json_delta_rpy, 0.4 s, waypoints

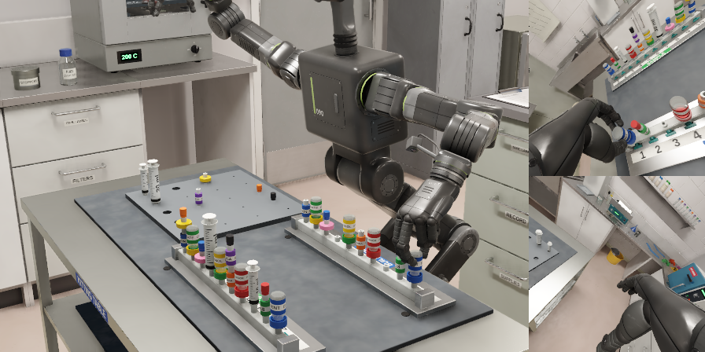R 369 -394 1274, 0 0 -100, 100 0 0, 96, tips 15 -12 123, 21 106 124, 4 106 125, -13 107 122, -28 104 102. L 426 751 960, 1 4 -100, -99 -14 -2, 21, tips 14 -29 124, 24 -65 125, 5 -65 126, -10 -43 56, -22 -42 51. Base. Camera 1241 1654 1534, -46 -82 -33, -87 50 -2

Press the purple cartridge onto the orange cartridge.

{"right": {"position": {"x": 0.4, "y": 0.2, "z": -0.3}}, "left": {"position": {"x": 1.4, "y": -7.7, "z": 23.4}, "rotation": {"roll": -0.1, "pitch": 0.0, "yaw": -0.5}, "grip": 0.42, "thumb": {"thumb_x": 0.0, "thumb_y": 10.0, "thumb_z": 0.0}, "index": {"index_x": 0.0, "index_y": -9.0, "index_z": 0.0}, "middle": {"middle_x": 0.0, "middle_y": -10.0, "middle_z": 0.0}, "ring": {"ring_x": 0.0, "ring_y": 2.4, "ring_z": 6.9}, "little": {"little_x": 0.9, "little_y": 2.3, "little_z": 6.7}}}
